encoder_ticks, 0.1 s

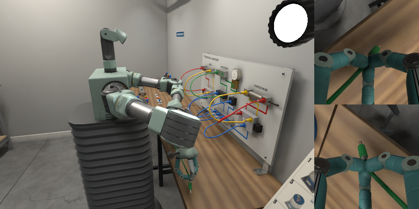R joints 97 63 -124 138 104 -119 29, 315 -401 55, 1 -47 -88, 0 88 -47, 1, tips 0 -10 135, 9 1 131, -6 1 132. L joints 82 -13 -102 98 142 -137 72, 319 -50 55, 2 47 -88, 4 88 47, 1, tips 0 10 134, 8 -2 132, -7 -1 132. Torso joints 394. Base. Camera 95 -955 610, 16 92 -35, 98 -18 -4
3152,2770,633,3621,3235,693,2373,1,0,-10,135,9,1,131,-6,1,132,2982,1900,885,3160,3663,489,2871,1,0,10,134,8,-2,132,-7,-1,132,394,0,0,2048

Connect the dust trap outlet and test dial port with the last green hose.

3217,2736,640,3607,3337,676,2370,21,0,12,113,-19,-11,105,21,-12,104,3062,1893,884,3244,3682,487,2879,21,0,-11,114,-20,11,104,20,12,104,394,0,0,2048
